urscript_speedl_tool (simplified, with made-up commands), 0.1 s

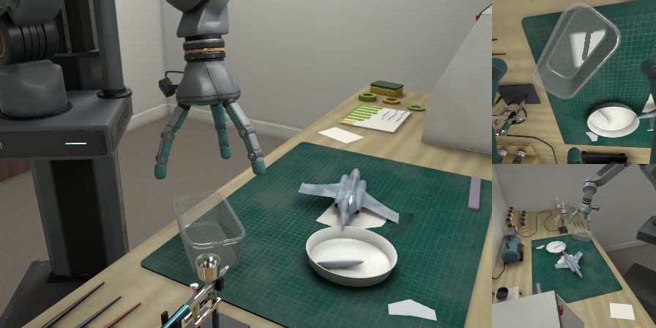R -46 288 645, 8 97 -21, 93 0 37, 142, tips 0 -83 146, 71 41 147, -71 41 146. Camera 438, 0 41 91, 100 0 0

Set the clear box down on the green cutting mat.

halt
